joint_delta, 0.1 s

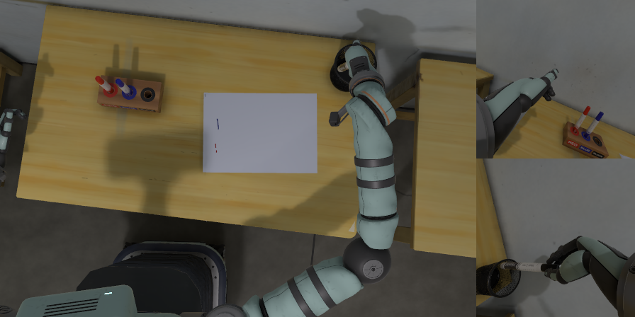R joints 81 84 -44 72 97 -67 4, 678 -488 287, 28 -31 -91, 93 33 18, 7, tips 12 29 104, 20 48 106, 5 49 105. L joints 19 62 0 134 48 -50 121, 529 220 209, 46 -81 -36, -88 -47 -8, 0, tips 54 -80 67, 19 -68 89, 4 -71 93. Torso joints 146. Base. Camera 362 -246 1398, 9 1 -100, 3 -100 0

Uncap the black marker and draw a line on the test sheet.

R473528515637495526552493t503518493i498490496m499493497 L556433447499466469525500t500499500i500500500m500500500 B500500500
